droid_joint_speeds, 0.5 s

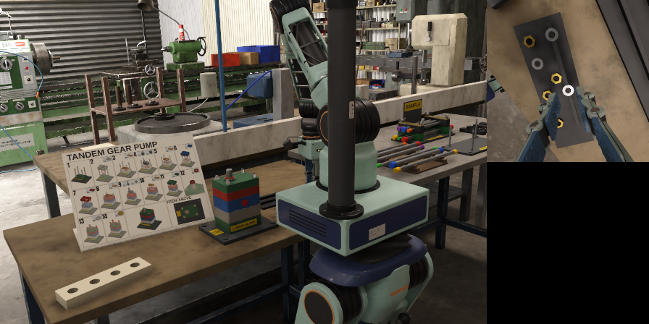R joints 7 40 -29 118 38 31 42, 391 -219 68, 0 0 -100, 96 -27 0, 27. Torso joints 425. Base. Camera -723 800 608, 80 -54 -27, -57 -82 -5

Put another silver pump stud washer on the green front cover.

[0.11, 0.12, 0.12, -0.03, 0.09, -0.11, -0.09, 0.83, 0.000, 0.000, 0.000, 0.000]
